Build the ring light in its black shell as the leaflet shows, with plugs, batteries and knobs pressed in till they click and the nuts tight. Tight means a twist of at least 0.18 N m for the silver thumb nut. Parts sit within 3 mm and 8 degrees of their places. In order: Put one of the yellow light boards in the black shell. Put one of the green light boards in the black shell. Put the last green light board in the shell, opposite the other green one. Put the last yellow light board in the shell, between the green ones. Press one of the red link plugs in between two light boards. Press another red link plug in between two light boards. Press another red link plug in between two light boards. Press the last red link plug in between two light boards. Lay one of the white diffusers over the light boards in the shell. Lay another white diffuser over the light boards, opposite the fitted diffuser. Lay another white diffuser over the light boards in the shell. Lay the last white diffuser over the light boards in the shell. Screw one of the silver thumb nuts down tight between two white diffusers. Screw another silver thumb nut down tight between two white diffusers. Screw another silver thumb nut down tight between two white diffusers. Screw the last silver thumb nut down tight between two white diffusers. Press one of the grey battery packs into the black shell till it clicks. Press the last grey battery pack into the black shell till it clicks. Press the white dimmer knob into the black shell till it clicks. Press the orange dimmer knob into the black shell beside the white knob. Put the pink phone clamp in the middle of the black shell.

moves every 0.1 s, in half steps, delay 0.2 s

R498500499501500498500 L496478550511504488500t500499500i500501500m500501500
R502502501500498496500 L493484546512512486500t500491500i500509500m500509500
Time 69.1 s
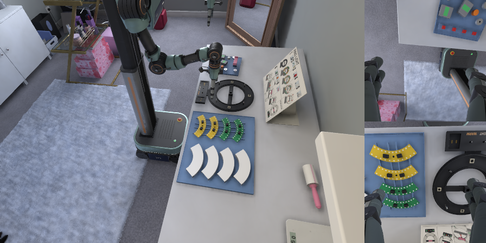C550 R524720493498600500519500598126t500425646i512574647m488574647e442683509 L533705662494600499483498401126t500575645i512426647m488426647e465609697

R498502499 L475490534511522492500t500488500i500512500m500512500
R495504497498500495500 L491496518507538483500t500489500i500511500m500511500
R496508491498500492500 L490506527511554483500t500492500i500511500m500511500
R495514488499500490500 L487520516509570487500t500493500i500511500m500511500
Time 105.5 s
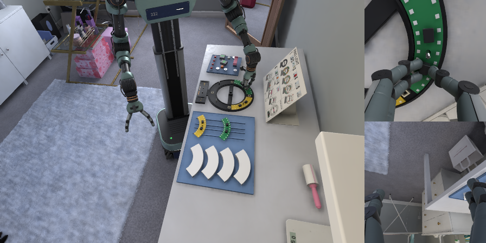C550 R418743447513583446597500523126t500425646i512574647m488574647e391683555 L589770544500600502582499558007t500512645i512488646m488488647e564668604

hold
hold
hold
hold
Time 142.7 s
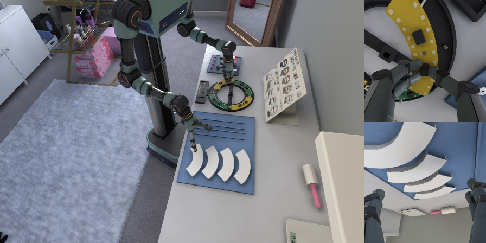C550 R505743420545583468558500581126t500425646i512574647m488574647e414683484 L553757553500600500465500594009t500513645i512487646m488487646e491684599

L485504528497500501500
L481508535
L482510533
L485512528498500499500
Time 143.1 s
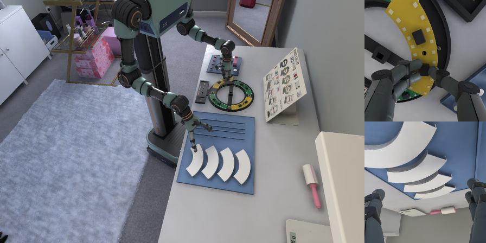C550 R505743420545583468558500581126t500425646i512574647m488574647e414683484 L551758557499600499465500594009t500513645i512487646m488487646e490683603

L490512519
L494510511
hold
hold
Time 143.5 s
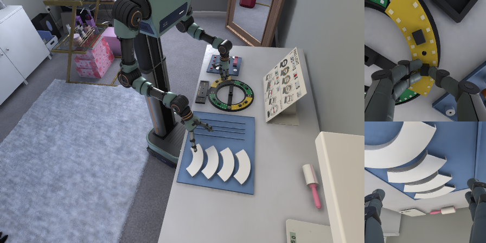C550 R505743420545583468558500581126t500425646i512574647m488574647e414683484 L549761562499600498465501594009t500513645i512487646m488487646e488681609

hold
L497502501
L497504501500498500500
L497506501
L499508502
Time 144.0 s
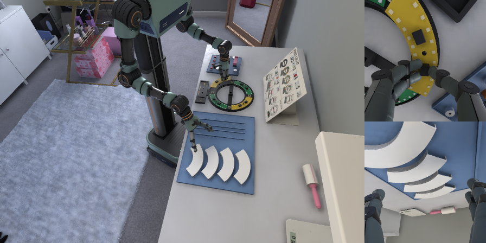C550 R505743420545583468558500581126t500425646i512574647m488574647e414683484 L548762562499600499465501594009t500513645i512487646m488487646e488681609

L499510502
L499510502
L497510501
L498510499
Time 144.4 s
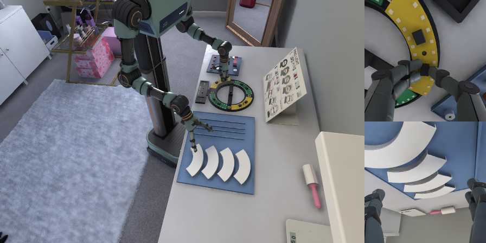C550 R505743420545583468558500581126t500425646i512574647m488574647e414683484 L548764563499600499464501593009t500513645i512487646m488487646e488681608

L500510500i500507498m500508496
L500510500
L499508502
L499508502
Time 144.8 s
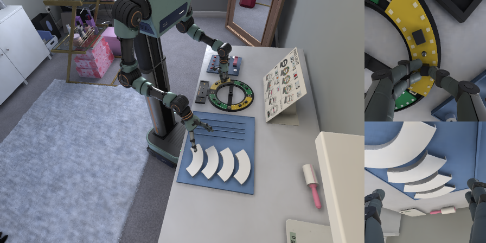C550 R505743420545583468558500581126t500425646i512574647m488574647e414683484 L548767563499600499464501593009t500513645i512487647m488487646e488681607

L497510501
L498510499
L500510500
L499510502
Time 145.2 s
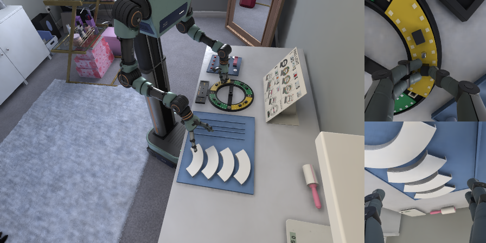C550 R505743420545583468558500581126t500425646i512574647m488574647e414683484 L548769562499600499464501593009t500513645i512487647m488487646e489682607

L496508503
L497504501
hold
hold
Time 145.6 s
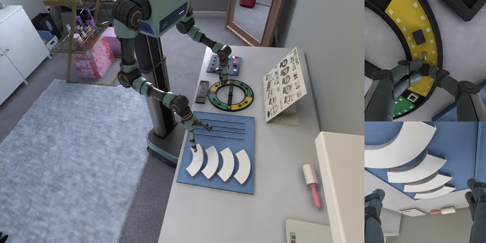C550 R505743420545583468558500581126t500425646i512574647m488574647e414683484 L548771562499600499464501593009t500513645i512487647m488487646e489682606

Lt500495498i500504499m500504499
Lt500499500i500501500m500501500
Lt500501500i500499500m500499500
Lt500503500i500497500m500497500
L499502502t500504500i500496500m500496500
Lt500507500i500494500m500494500
Lt500508500i500493500m500496500
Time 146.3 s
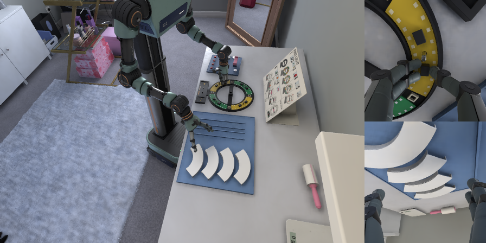C550 R505743420545583468558500581126t500425646i512574647m488574647e414683484 L548771562499600499464501593012t500515645i512485647m488485646e489682606

L499500502t500508501i500494500m500498500
Li500495500
Lt500508502m500499501
L498498504i500496501
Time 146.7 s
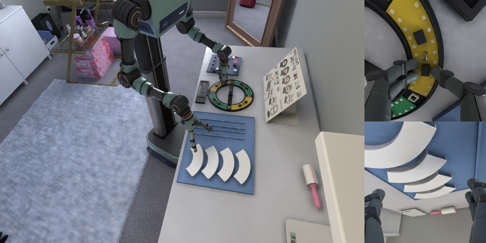C550 R505743420545583468558500581126t500425646i512574647m488574647e414683484 L548771562499600498464501593020t500518644i512480646m488481646e489682606

L498492504t500508502i500496501
L497478505m500499500
L496458507500496500500i500500501
L492448523500480500500t500498500i500502500
L480454553500452500500t500496500i500503500
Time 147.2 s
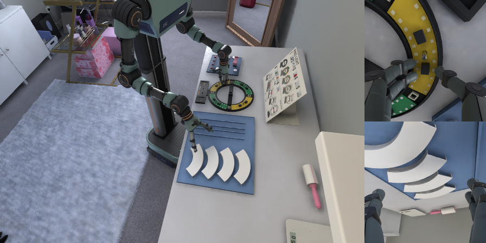C550 R505743420545583468558500581126t500425646i512574647m488574647e414683484 L548769562499600499464501593029t500525646i512477647m488480647e489682607

L468470580500430500500t500496499
L463486598500418500500
L461496606502410501500
L459498605502408501500t500499500
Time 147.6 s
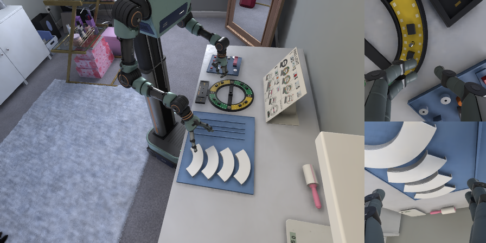C550 R505743420545583468558500581126t500425646i512574647m488574647e414683484 L543759575500600499431501572025t500522646i512479647m488480647e486672627

L460498599500414500500
L470500581500428500500
L477500565502444501500
L483500545500460500500
